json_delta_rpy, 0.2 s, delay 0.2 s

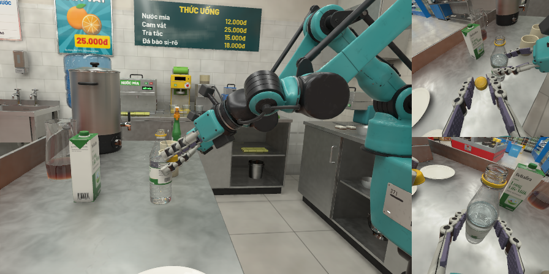R 785 -146 1004, 81 26 -53, 31 -95 0, 62. L 756 -17 1079, 63 -52 -58, -64 -77 0, 30. Camera 768 596 1246, -14 -97 -21, -99 13 4

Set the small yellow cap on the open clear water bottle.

{"right": {"position": {"x": -22.1, "y": 10.2, "z": -3.1}, "rotation": {"roll": -0.1, "pitch": -0.2, "yaw": 1.3}, "grip": 0.47}, "left": {"position": {"x": -13.4, "y": -26.1, "z": 19.0}, "rotation": {"roll": 0.3, "pitch": -0.1, "yaw": -2.4}, "grip": 0.00}}
